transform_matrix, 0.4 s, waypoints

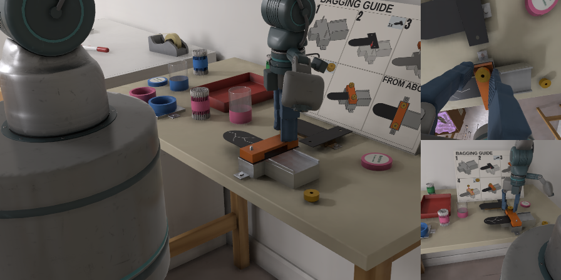R 465 -101 62, 0 0 -100, -61 -80 0, 35. Camera -359 -749 514, 63 67 -40, 71 -70 -6
matrix: 0.796 -0.605 0.000 0.465 -0.605 -0.796 0.000 -0.101 0.000 0.000 -1.000 0.062; gripper: 0.035

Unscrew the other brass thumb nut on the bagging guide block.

matrix: 0.014 -1.000 0.000 0.459 -1.000 -0.014 -0.001 -0.088 0.001 0.000 -1.000 0.063
